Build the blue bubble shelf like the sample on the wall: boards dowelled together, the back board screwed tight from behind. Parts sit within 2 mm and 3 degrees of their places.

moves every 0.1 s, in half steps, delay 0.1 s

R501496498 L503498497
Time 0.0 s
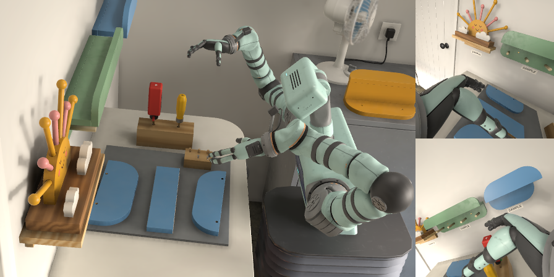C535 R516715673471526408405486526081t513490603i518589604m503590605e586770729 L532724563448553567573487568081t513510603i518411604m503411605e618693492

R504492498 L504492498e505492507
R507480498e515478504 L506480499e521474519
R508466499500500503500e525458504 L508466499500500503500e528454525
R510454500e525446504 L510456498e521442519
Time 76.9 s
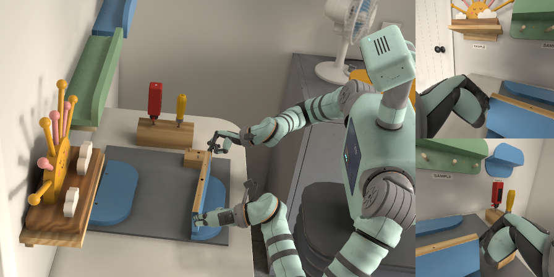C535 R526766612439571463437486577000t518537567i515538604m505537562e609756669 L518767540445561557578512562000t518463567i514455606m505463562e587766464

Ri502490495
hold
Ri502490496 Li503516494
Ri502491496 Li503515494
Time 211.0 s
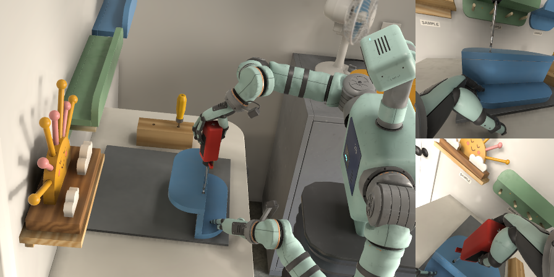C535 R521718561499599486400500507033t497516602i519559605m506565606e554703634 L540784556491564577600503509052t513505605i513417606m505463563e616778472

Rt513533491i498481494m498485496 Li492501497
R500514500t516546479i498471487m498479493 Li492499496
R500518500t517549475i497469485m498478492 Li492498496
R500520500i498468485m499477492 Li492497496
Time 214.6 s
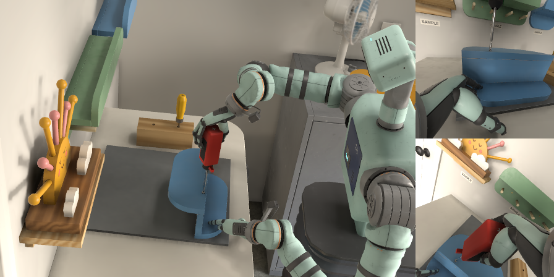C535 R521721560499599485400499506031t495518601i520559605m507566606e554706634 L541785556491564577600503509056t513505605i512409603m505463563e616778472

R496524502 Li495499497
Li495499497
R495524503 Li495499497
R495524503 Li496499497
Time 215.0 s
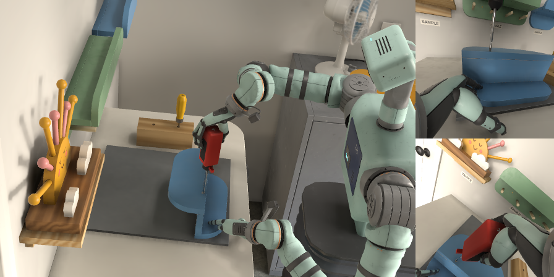C535 R521721560499599485400499506031t495519601i520559605m507566606e554706634 L541785556491564577600503509056t513505605i512409603m505463563e616778472

Li496499497
R496524502 Li496499497
Li495499497
Li495499497
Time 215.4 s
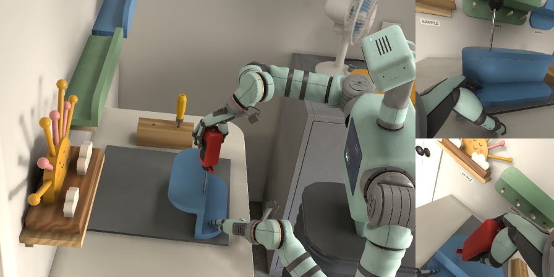C535 R521722560499599485400500506031t495519601i520559605m508566606e554707634 L541785556491564577600503509056t513505605i513409603m505463563e616778472

R496524505 Li495499497
R496524505 Li495499497
Li495499497
R495526503 Li495499497
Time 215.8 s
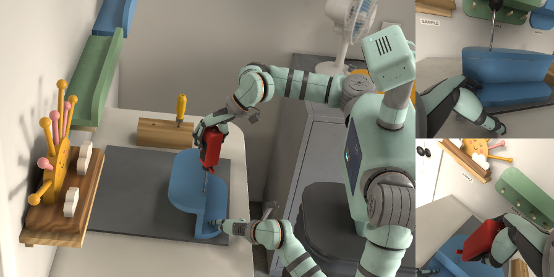C535 R521722560499599485400499505030t494519600i520558605m508566606e554707634 L541785555491564577600503509056t513505605i513409603m505463563e616778472

Li495499497
Li495499497
Li495499497
Li495499497
Li495499497
Li495499497
Li495499497
Li495499497
Li495499497
Li495499497
Li495499497
Li495499497
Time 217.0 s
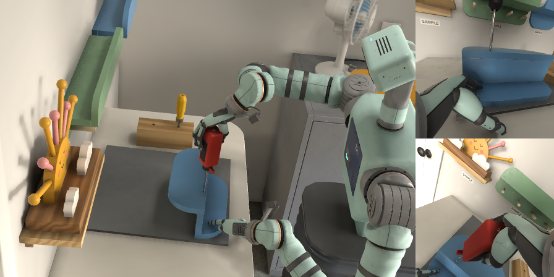C535 R521722560499599484400499505030t493520600i520558605m508566606e554707634 L541785556491564577600502509056t513505605i513409603m505463563e616778472

Li495499497
Li495499497
Li495499497
Li495499497
Li495499497
Li495499497
Li494499497
Li494499497
Li494499497
Li494499497
Li494499497
Li494499497
Li494499497
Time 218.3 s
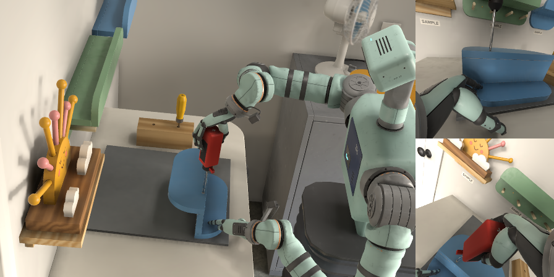C535 R521722560499599484400499505030t493520600i520558605m508566606e554707634 L541785556491564577600503509056t513505605i513409603m505463563e616778472

Li494499497
Li494499497
Li494499497
Li494499497
Li494499497
Li494499497
Li494499497
Li494499497
Li494499497
Li494500497
Li494500497
Li494500497
Li494500497
Li494500497
Li494500497
Li494500497
Li494500497
Li494500497
Li494500497
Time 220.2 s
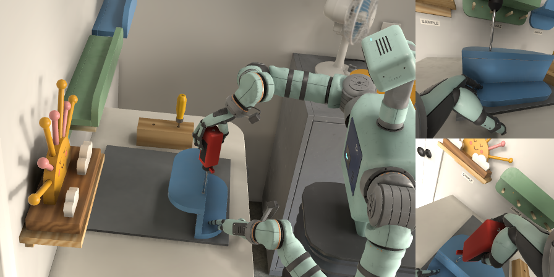C535 R521722560499599484400499505030t493520600i520558605m508566606e554707634 L541785556491564577600503509056t513505605i512409603m505463563e616778472

Li494500497
Li494500497
Li494500497
Li494500497
Li494500497
Li494500497
Li494500497
R495522506t523542481i496471487m496477492 L497506500i495500497
R496512505t522538485i496474489m496479493 L499498502
R495500503t521535488i496476491m496480494 L499488502
R496486505t520533490i495479492m496481495 L500478503i495502499
R499470507t519532491i494481493m496482495 L504468501500498497500i499504502
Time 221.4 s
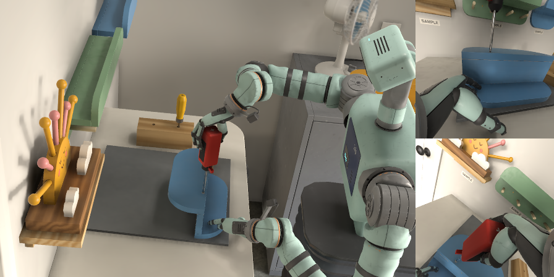C535 R520721560500599486400501506033t497517602i520559605m506565606e554704634 L540783556492564576600501509056t513505605i509409600m505463563e615779472

R500454516502504501500t516532491m498484496 L507464498i503506504
R494452533502508501500t512533490i497480493m499486496e505476517 L505466494500498500500i504506504
R479470565500512500500t508533490m499487496 L502468491
R466490588499514502500t507532490i497481493 L499472489500498500500i502503502
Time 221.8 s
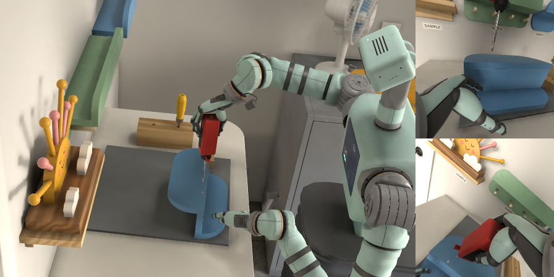C535 R517713568499599486401501511035t502515603i518560605m505564606e555700639 L541775554492564576599500511053t513505605i512415604m505463563e613779473

R461498600499514502500t506532491 L496474486500496500500
R463498601499514502500t507531491e525528556 L495476483503496500500
R465496598499514502500t507531492i500481494 L495478478502496501500
R465498595499516502500t508530492 L494480475
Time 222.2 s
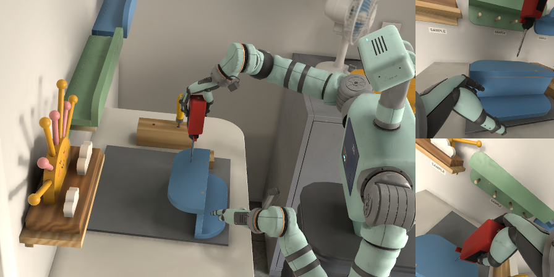C535 R508713590496599485402500522034t497516602i518559605m505565606e561704652 L539770550489564576599500514053t513505605i513416606m505463563e612778471

R463498594499516502500 L494482472500496500500
R463498594499514502500e520526529 L493484474
R464498596499514502500t508529493i498483495e520524526 L493486474502496501500
R464498596499516502500 L493484474502496501500
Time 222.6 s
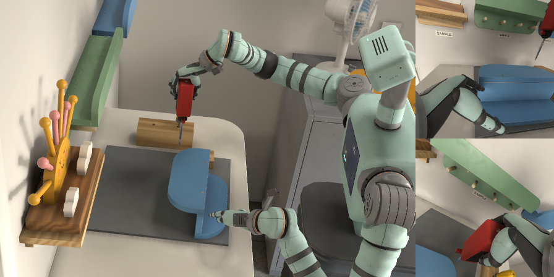C535 R499713611494598483406500533033t496516602i519559605m505565606e566709660 L537767544487563576599500516053t513505605i513417606m505463563e611777468

R463498594500516503500 L493484474502496501500
R463496594500514503500 L493484474500496500500
R463498594499514502500t509528493 L493484474501496498500
R465502592499514502500 L491484473e493488477
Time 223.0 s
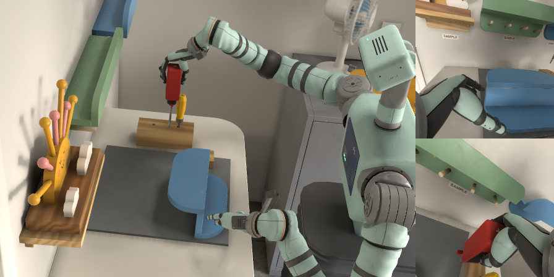C535 R490714633491598483410500543032t494517601i519559605m505565606e569710664 L535764539485563577598500519053t513505605i513417606m505463563e610775464

R466516588500512503500 L493484474502496501500e493488477
R468532582502508501500 L494484472e495490481
R473544566 L494484472500496500500e495490483
R481546549 L493484474500496500500
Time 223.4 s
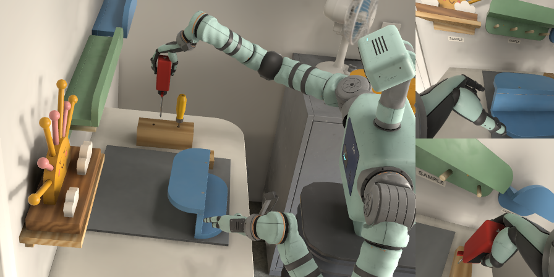C535 R483721651490598483413500549032t492517601i519558605m505565606e571713665 L533761533483562577598500522053t513505605i513417606m505463563e609772459

R485538534 L493484474502496501500
R490528522 L495486478
R495516516 L497490482500498500500
R497510510t510527493m500486496 L498492486500498500500
